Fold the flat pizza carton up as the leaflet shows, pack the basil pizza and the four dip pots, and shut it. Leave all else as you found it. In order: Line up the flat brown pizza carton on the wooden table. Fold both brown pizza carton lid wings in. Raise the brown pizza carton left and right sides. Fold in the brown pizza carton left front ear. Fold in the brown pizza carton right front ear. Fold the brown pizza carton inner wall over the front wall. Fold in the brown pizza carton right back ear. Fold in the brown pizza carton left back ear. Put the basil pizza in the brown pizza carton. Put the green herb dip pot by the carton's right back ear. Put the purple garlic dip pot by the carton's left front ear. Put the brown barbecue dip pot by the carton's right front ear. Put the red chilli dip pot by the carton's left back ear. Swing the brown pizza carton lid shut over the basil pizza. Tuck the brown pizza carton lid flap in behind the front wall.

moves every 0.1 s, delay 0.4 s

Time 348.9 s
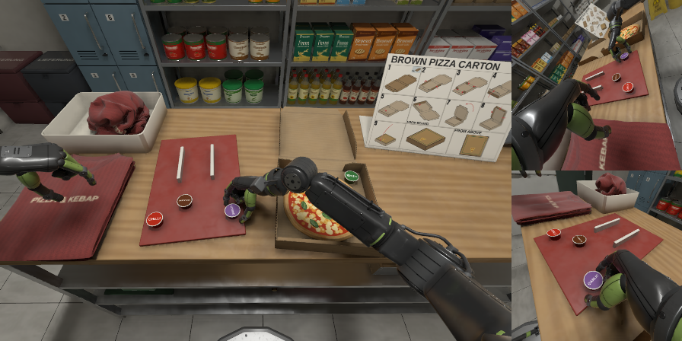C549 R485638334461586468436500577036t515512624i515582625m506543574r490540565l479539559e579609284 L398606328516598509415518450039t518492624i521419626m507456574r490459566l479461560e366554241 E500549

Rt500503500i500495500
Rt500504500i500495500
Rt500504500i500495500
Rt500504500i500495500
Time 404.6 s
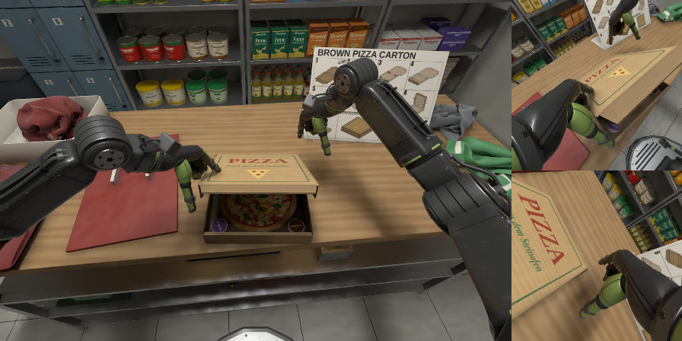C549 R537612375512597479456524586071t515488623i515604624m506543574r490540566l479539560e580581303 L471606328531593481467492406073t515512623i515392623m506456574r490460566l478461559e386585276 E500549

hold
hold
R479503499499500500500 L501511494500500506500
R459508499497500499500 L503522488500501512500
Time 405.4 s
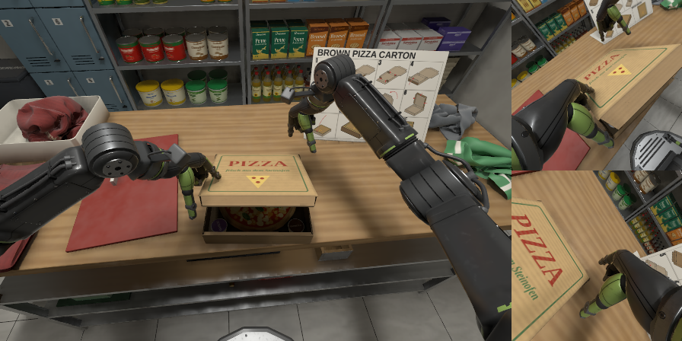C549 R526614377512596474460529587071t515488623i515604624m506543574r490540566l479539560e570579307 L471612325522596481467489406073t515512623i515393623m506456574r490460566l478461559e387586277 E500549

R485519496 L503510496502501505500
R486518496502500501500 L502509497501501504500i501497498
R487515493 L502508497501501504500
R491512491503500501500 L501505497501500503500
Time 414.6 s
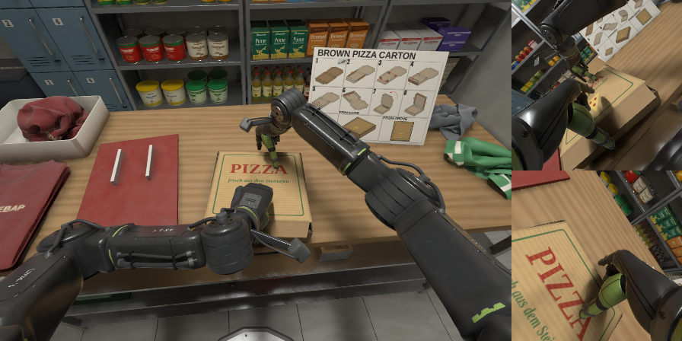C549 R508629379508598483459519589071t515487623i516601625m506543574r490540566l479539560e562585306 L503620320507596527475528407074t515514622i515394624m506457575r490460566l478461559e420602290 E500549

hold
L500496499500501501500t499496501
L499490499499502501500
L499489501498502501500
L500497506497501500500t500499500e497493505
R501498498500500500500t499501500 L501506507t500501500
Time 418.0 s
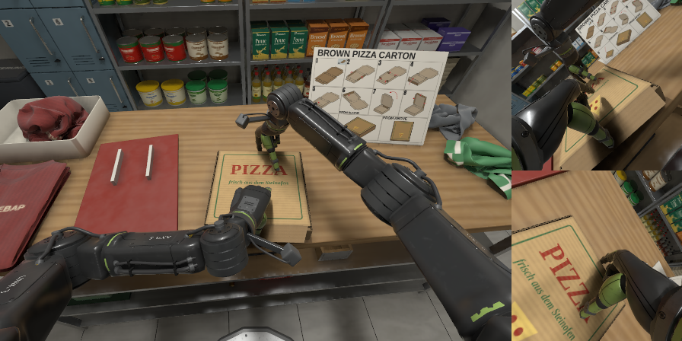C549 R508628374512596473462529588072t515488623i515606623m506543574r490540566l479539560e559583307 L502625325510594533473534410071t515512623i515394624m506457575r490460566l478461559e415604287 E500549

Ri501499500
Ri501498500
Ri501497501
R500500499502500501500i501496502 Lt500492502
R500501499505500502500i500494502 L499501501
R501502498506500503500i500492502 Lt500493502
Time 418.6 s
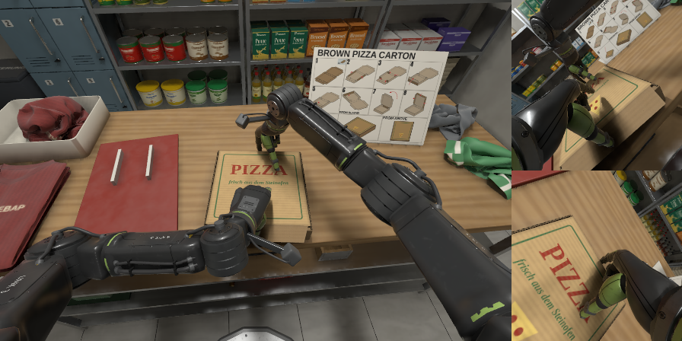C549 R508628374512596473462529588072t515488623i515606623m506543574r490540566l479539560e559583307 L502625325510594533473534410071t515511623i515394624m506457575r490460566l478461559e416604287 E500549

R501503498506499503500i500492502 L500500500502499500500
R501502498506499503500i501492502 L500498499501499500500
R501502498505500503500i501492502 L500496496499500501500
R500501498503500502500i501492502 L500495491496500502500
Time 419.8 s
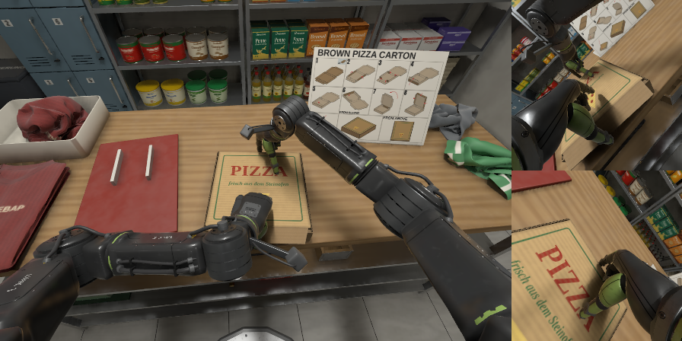C549 R508630374506599486460515591068t515487623i516596626m506543574r490540566l479539560e566588303 L502627318506597522473523406069t515510623i515394624m506457575r490460566l478461559e418605287 E500549

Ri500499500
hold
Rt500501500
hold
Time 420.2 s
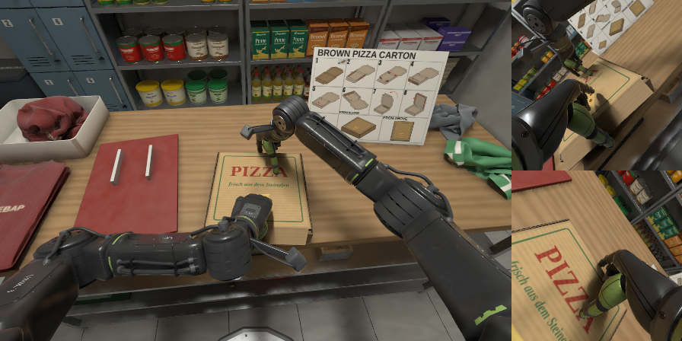C549 R508630374506599486460516590067t515487623i516595626m506543574r490540566l479539560e566588303 L502628318506597521473522406072t515512623i515394624m506457575r490460566l478461559e418605287 E500549

hold
Rt500502500i500499500
Rt500503500
Rt500504501
Rt500504501
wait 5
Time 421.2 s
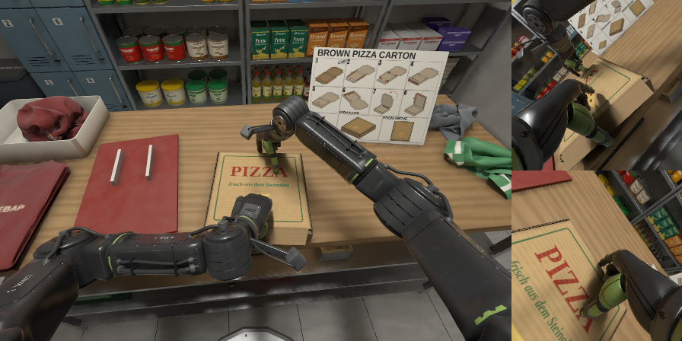C549 R508630374506599486460516590064t515491623i516595626m506543574r490540566l479539560e566588303 L502628318506597522473522406071t515512623i515394624m506457575r490460566l478461559e418605287 E500549

hold
hold
Ri500498501
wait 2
Ri500499500
hold
Rt501501500i500501499
hold
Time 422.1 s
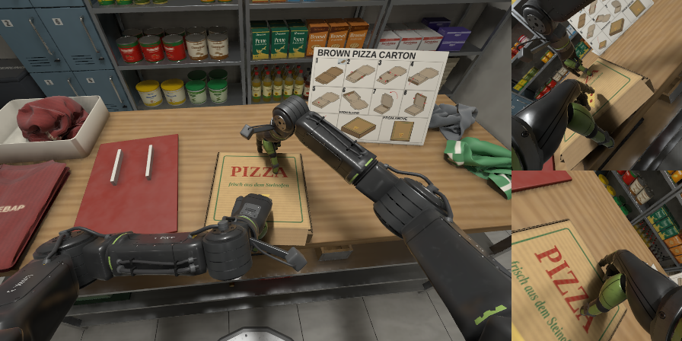C549 R508630374506599486460516590062t515492623i515595626m506543574r490540566l479539560e566588303 L502628318506597522473522406071t515512623i515394624m506457575r490460566l478461559e418605287 E500549

Ri500501500
Ri500506499
Ri500508498
Ri500508498
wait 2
L500499501
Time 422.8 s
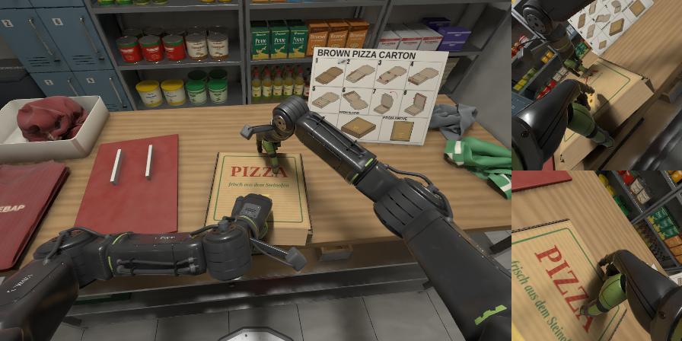C549 R508630374506599486460516590065t516492623i515601625m506543574r490540566l479539560e566588303 L502628318506597522473522406071t515512623i515394624m506457575r490460566l478461559e418605287 E500549

L501499504
L501500506
L501500505
R501499499500500499500 L500499504
R501499500499500499500 L500498503501500500500
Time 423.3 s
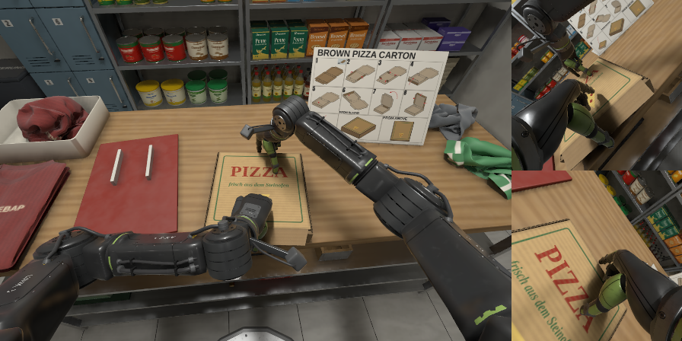C549 R508630374506599486460516590067t516492623i515606624m506543574r490540566l479539560e566588303 L502628318506597522473522406071t515512623i515394624m506457575r490460566l478461559e418604288 E500549

R500498500498500499500 Lt500496501
R500498500498500499500 L500499502502500499500t500495502
R500497500497500499500t500498501 L500499502503500499500t499494502
R500497499497500499500t499496500 L499498501503500499500t499495502
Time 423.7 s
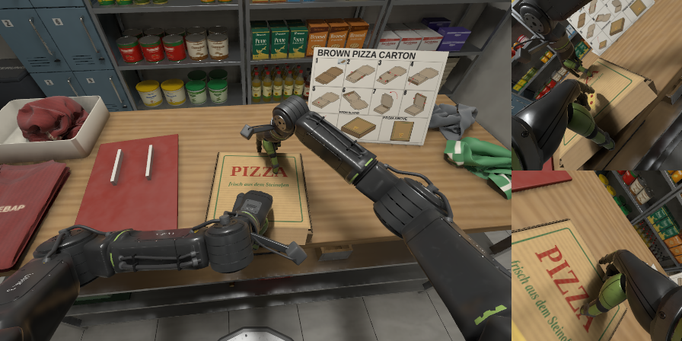C549 R508630375507599485460516590067t516493623i515606624m506543574r490540566l479539560e566588304 L503628320506598521473522406075t515515622i515394624m506457575r490460566l478461559e418604288 E500549

R500496500496500498500t499496500 L499498500503500499500
R500496500496500498500t499497499 L500498501503500499500t499494502
R499496500496500498500 L500498502503500499500
R499497499496500498500 L500498502504500499500
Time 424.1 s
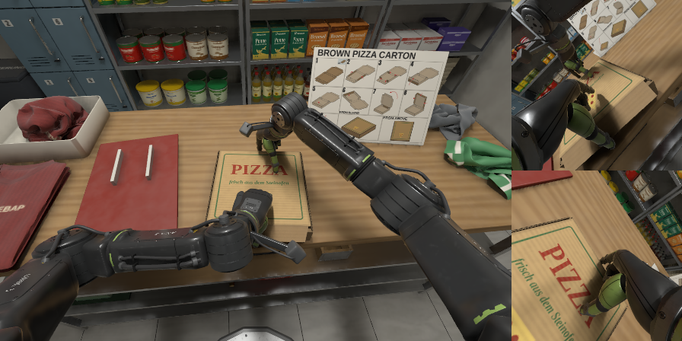C549 R508630375508598481461521590069t516491624i515606624m506543574r490540566l479539560e564586305 L503627321507597524473525407074t516514622i515394624m506457575r490460566l478461559e417604288 E500549

R500498499497500499500i500498501 L500498501
Lt498492502
Ri501496501
Ri501496502 Lt498491502
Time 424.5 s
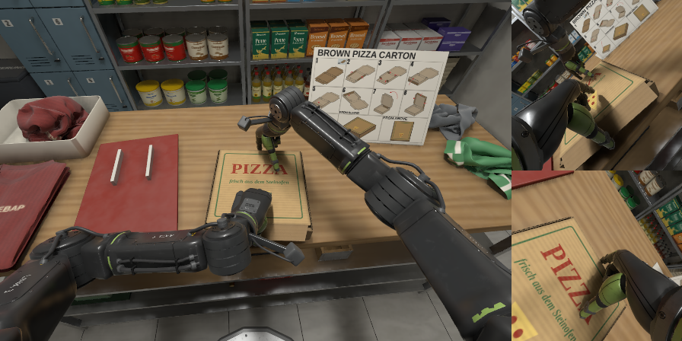C549 R508628375511596475461527588073t515487623i515607623m506543574r490540566l479539560e560583307 L502627322508596528474529408074t516514622i515394624m506457575r490460566l478461559e417604287 E500549

R500499498 Lt498491503
R500499497499500499500i501496502 L500499501
L500500502502501500500t498490503
R500499497i501494502 L500501503
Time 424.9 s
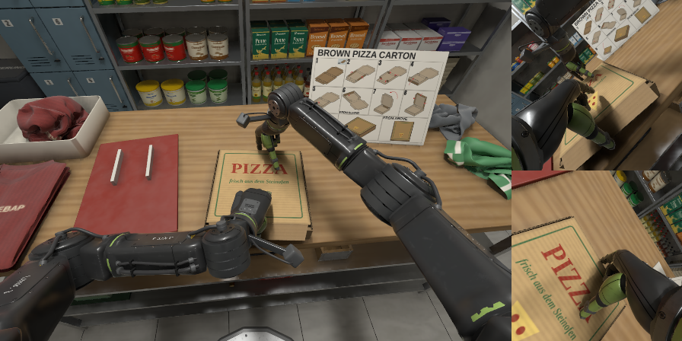C549 R508628375511596474462529588073t515487623i514607623m506543574r490540566l479539560e559583307 L502627322509595529474530408074t516514622i515394624m506457575r490460566l478461559e417604287 E500549

R501499496499500500500 L500501504502500500500t498489503
R501499495498500499500i502493502 L500500504502500500500t498488503
L500499505503500500500t497486504
R500499496498499499500i502492503 L500499506504500499500t497484504
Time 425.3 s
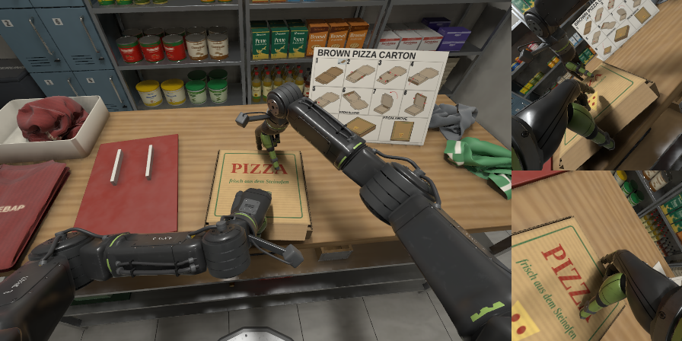C549 R508628375512595473462530588073t515487623i515608623m506543574r490540566l479539560e559582307 L503627323509595530473531409075t516515622i515394624m506457575r490460566l478461559e416604286 E500549

L499499506504500499500
R500499495498500500500i503491503 L499499506504500499500t496480506
R500499495497500500500i503490504 L499498507504500499500t496478506
Ri503489504 Lt495475507
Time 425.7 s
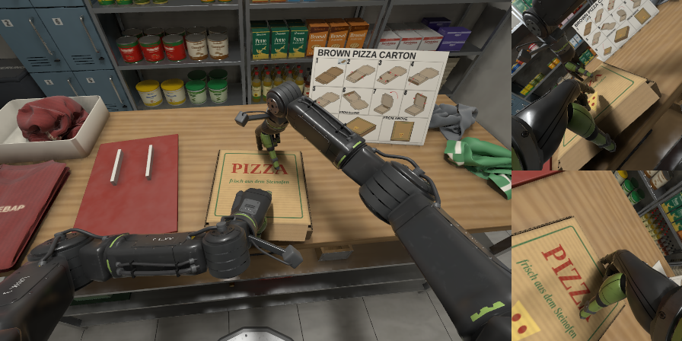C549 R508628374513595472463531588074t515487623i514608622m506543574r490540566l479539560e558582307 L503627323509595531473533409078t516519621i515394624m506457575r490460566l478461559e416605286 E500549

Lt495473507
Ri504487504
Ri504485505 Lt495474506
Ri504482506 Lt495474506
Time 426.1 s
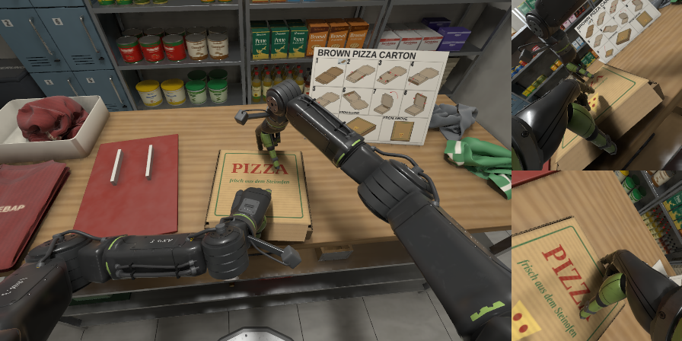C549 R509627374513594469464534587074t515487623i514609622m506543574r490540566l479539560e557581308 L503627325511594534473535410080t517521620i515394624m506457575r490460566l478461559e415605286 E500549

Ri504481506 Lt495474506
Ri504480507 Lt495475506
Ri504479507 L500498504
Ri504479506 Lt496478504e499496503
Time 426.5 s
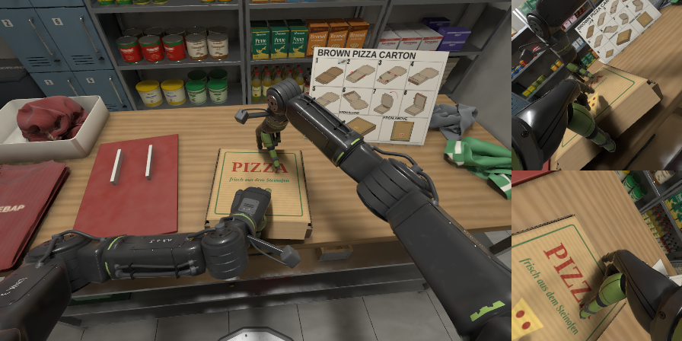C549 R509627374513594469464534587075t515487623i514612621m506543574r490540566l479539560e557581308 L503627325511594534473535410076t516517621i515394624m506457575r490460566l478461559e415605285 E500549

Ri504479506
R499501494499498500500i504479506
R499501494i504478506 Lt498482503
L499500503
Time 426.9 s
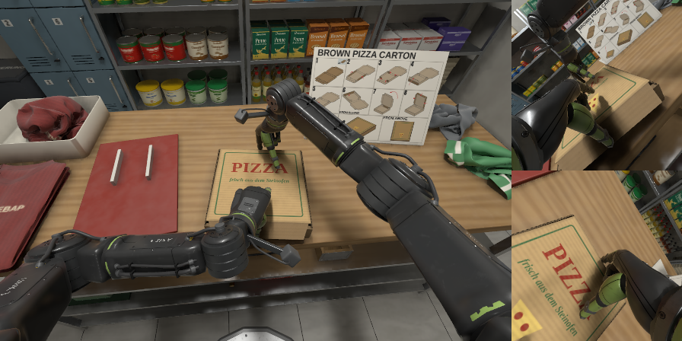C549 R509627374513594469464533587074t515487623i515609622m506543574r490540566l479539560e557581308 L503627325511593534474536410070t513510623i515394624m506457575r490460566l478461559e415604286 E500549

R499500495i503477506 L499501502t499484503
R499500496 L499502501
R499500497 L499504500502500501500t499485503
R499501497 L499505500501500501500
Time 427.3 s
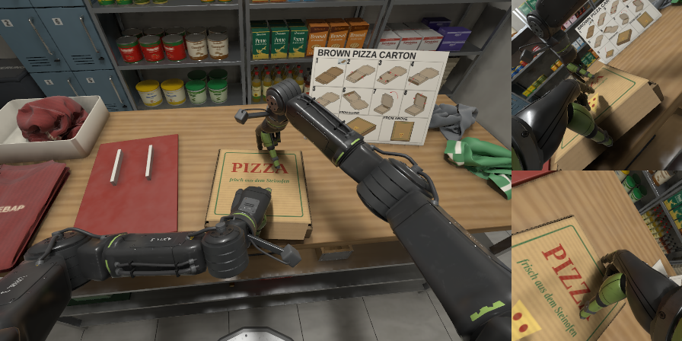C549 R509627375513594469464533587073t515487623i515607623m506543574r490540566l479539560e557581308 L503627325511594534474535410069t513509624i515394624m506457575r490460566l478461559e415604286 E500549

R499500497 L500506500t500487503
R499500497 L500507500
Ri503484504 L499509501t501490502
L499511502t501491502
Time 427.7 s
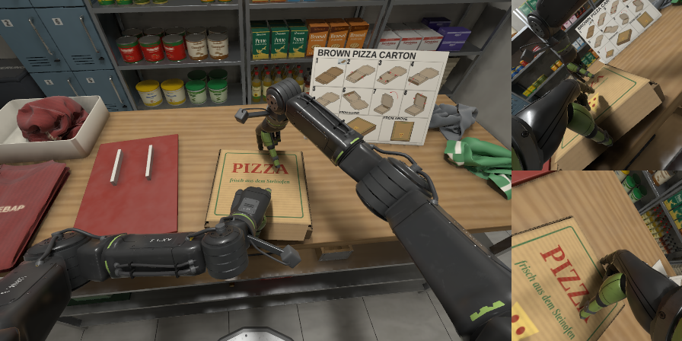C549 R509627375513594469464533587071t515487623i515604624m506543574r490540566l479539560e556580308 L503627324510594534473535410068t514508624i515394624m506457575r490460566l478461559e415604286 E500549

Ri503486503 L499511502t502493502
Ri503487503 Lt502494502
Ri503488503 Lt503495501
Ri503490503 Lt503495501
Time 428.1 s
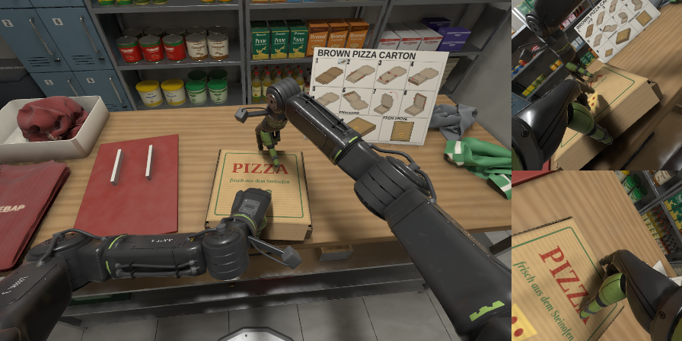C549 R509627376513594469464533587070t515487623i515602625m506543574r490540566l479539560e556580308 L503628324510594533473534410066t513507625i515394624m506457575r490460566l478461559e415604286 E500549

Lt503496501
Ri503492502 Lt503497501
Ri503492502
R500501496i503493502 Lt504498501
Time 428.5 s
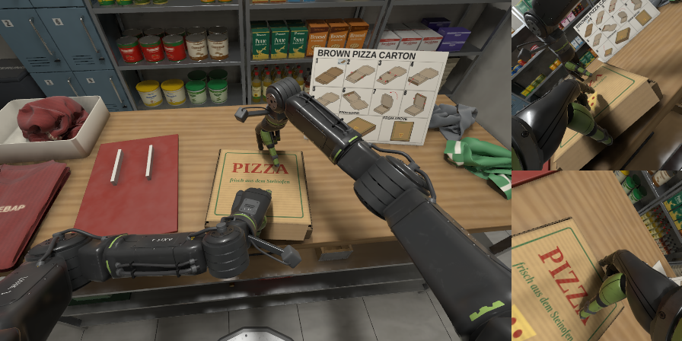C549 R508627376513594470463533587070t515487623i515600625m506543574r490540566l479539560e556580308 L503628324510594532473534410067t513508624i515394624m506457575r490460566l478461559e416604286 E500549

Lt503497501
Ri503494502 L499507500t503497501
R500500497i503495502 L500503499502500500500t503497501
R500500498 L500500499
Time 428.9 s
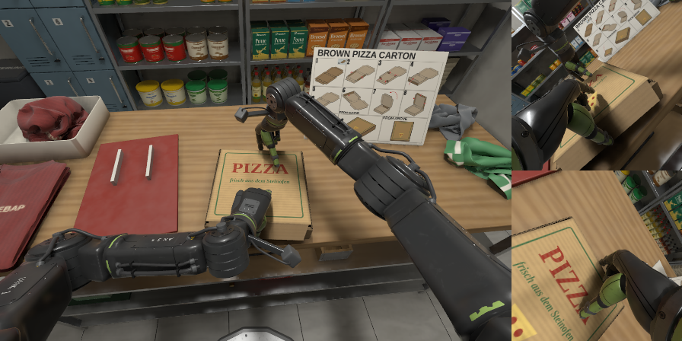C549 R509627376513594469463533587070t515488623i516602625m506543574r490540566l479539560e556580308 L503628325510594532473534410069t514510624i515394624m506457575r490460566l478461559e415604286 E500549

R499500499i502496501 L500496498501500500500t502498501
R499499499 L500493497
R499499499i501498500 L501490495499500500500
Ri500502499 L501491492497499501500
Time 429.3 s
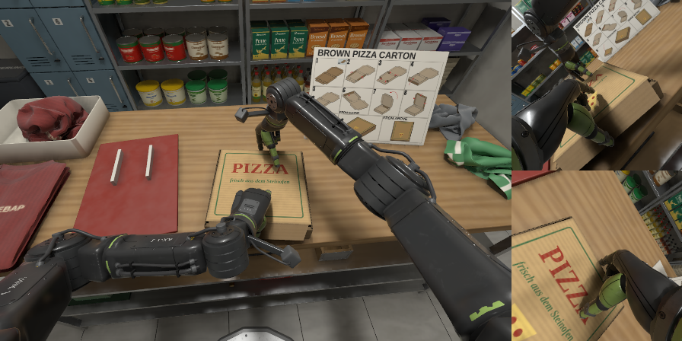C549 R509627376513594469463534587070t515488623i516602625m506543574r490540566l479539560e555580308 L503628324510594532473533410070t516511623i515394624m506457575r490460566l478461559e415604286 E500549

Ri500505498 L501497488496500501500t499498500
Ri499507498 L501504488496500501500t498502499
Ri499508497 L501510493497500501500t498503499e500501499
L501510497498500501500
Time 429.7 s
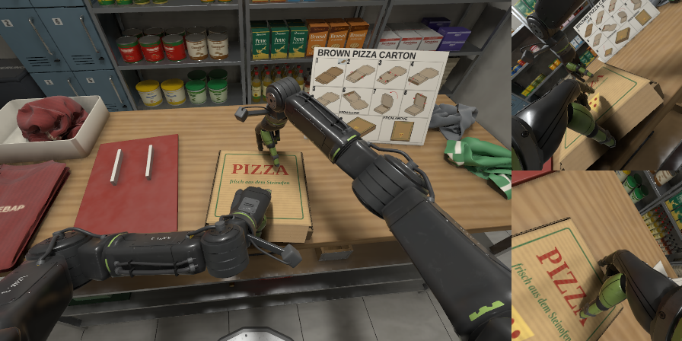C549 R508627376513594468463534586068t515488623i517597627m506543574r490540566l479539560e555579308 L502625323509595530473532409070t518510624i515394624m506457575r490460566l478461559e417604287 E500549

L500506499
hold
Ri499504498 Li500501500
hold
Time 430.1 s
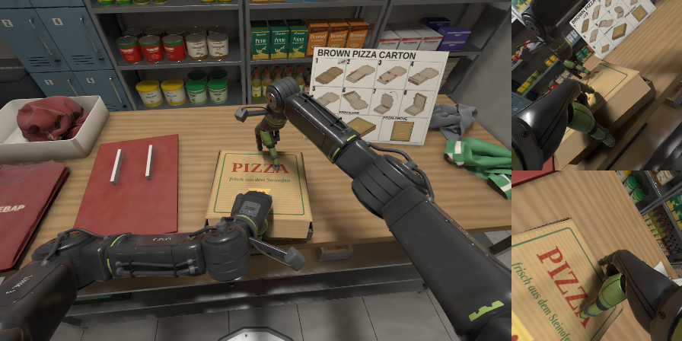C549 R508627376514594468463534586070t515488623i516602625m506543574r490540566l479539560e555579309 L503628320507596525473526408071t516511623i515394624m506457575r490460566l478461559e417605287 E500549

hold
R501499499
hold
hold
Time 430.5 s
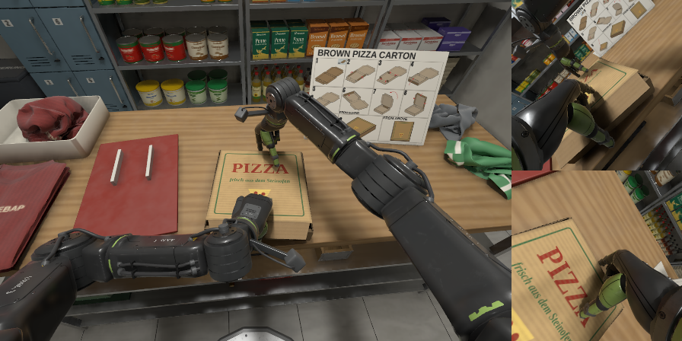C549 R508628376514594468463534586070t515488623i516601625m506543574r490540566l479539560e555579308 L503629319507597525473526407071t515512623i515394624m506457575r490460566l478461559e417605286 E500549

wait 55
L501496501495500501500
L502493503490500503500
R500499497 L502494505492500502500
R500499496 L501497505
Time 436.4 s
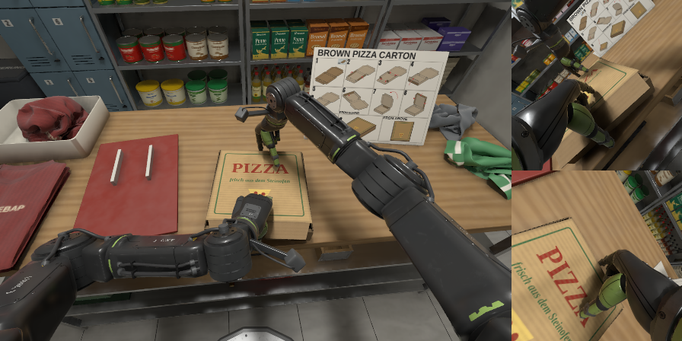C549 R508628376514594468463534586070t515488623i515602625m506543574r490540566l479539560e555579308 L503629319507597525473526407071t515512623i515395623m506457575r490460566l478461559e417605286 E500549

R501499496 L500498506
R501498496i500504499 L500499505
L500500503500500501500
R500499498i500503499 L500499501t499497501
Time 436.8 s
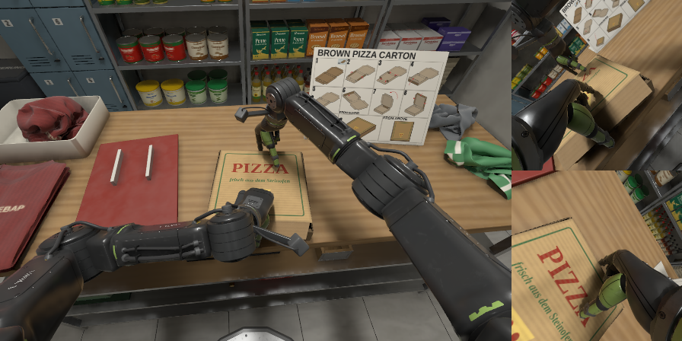C549 R508628376514594469463534586070t515488623i515602625m506543574r490540566l479539560e555580308 L503627321505599515472516405071t515512623i515395623m506457575r490460566l478461559e419603289 E500549

Lt498496501
Ri501500500
Lt498495501
Ri500499500
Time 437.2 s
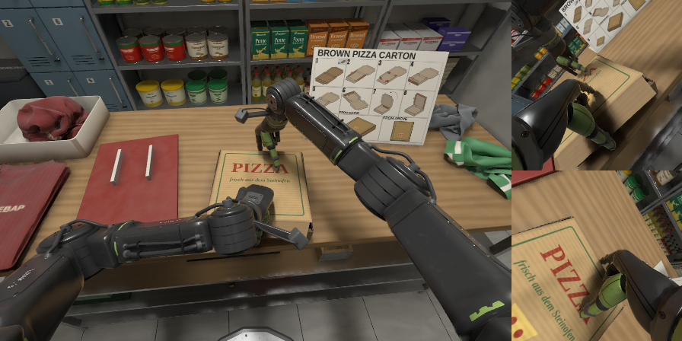C549 R508627375514594469463534586072t515488623i515606623m506543574r490540566l479539560e556580308 L503627323504599515472515405074t516515622i515395623m506457575r490460566l478461559e420603290 E500549

Lt498495502
Ri500499500
Ri500499501 Lt498495502
Ri500498501
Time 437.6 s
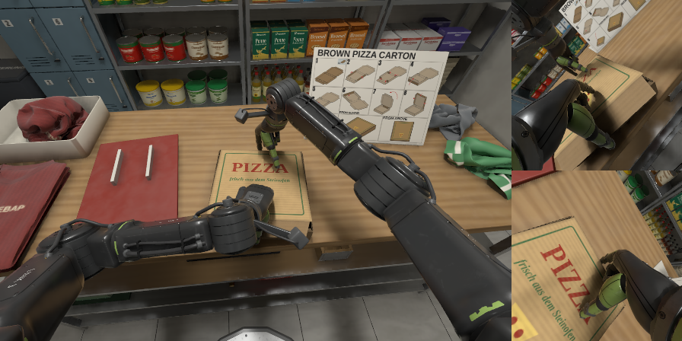C549 R508628375514594468463534586073t515488623i515607623m506543574r490540566l479539560e556580308 L503627323504599515472516405073t516514622i515394623m506457575r490460566l478461559e420603290 E500549

Lt498494501
Lt498494502
L500499501t498493502
R500499497i501497501 L500498504501500499500
R500499496 L500498507503500499500
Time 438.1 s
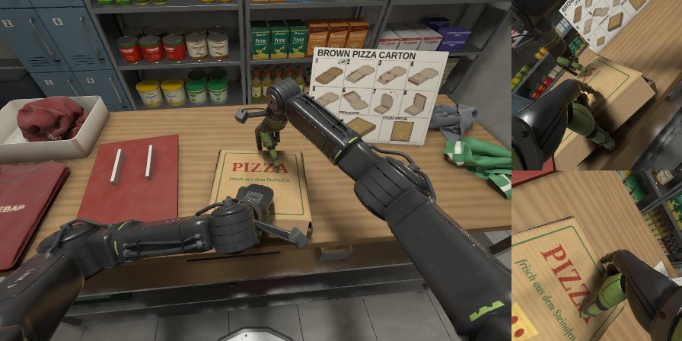C549 R508628375514594469463534586073t515488623i515607623m506543574r490540566l479539560e556580308 L503627323504599515472515405073t515514622i515394623m506457575r490460566l478461559e420603290 E500549

R500499495 L500497508505500499500
R500499495i501494502 L500496507505500499500t498491503
Ri502491503 L500497505
Ri502489504 Lt497487504
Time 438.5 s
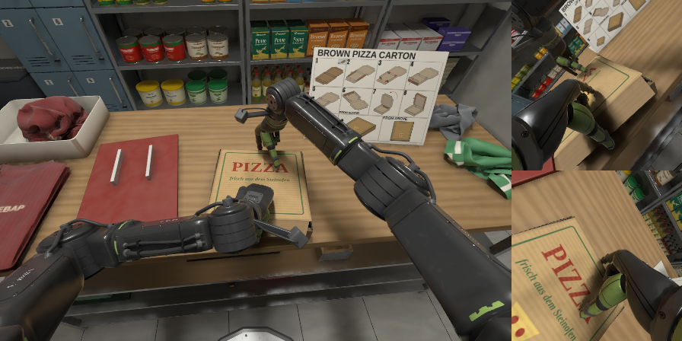C549 R508628375513594469463534586073t515488623i514608622m506543574r490540566l479539560e556580308 L503627324505599516472516405073t515514622i515395623m506457575r490460566l478461559e419602290 E500549

Ri502487504 Lt497486504
Ri502485505 Lt497485504
Ri503483505 Lt497485504
Ri503482505 Lt497485504
